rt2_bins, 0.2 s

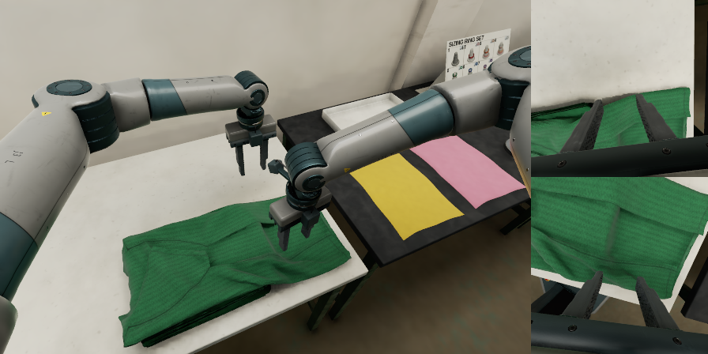R 458 -73 143, 0 1 -100, 52 -86 0, 58. L 690 40 158, -1 1 -100, 38 -93 -1, 57. Base. Head 0 48. Camera 136 0 736, 67 0 -75, 0 -100 0

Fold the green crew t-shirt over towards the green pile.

0 130 103 120 127 128 121 140 129 99 118 128 128 128 140 128 128 128 128 128
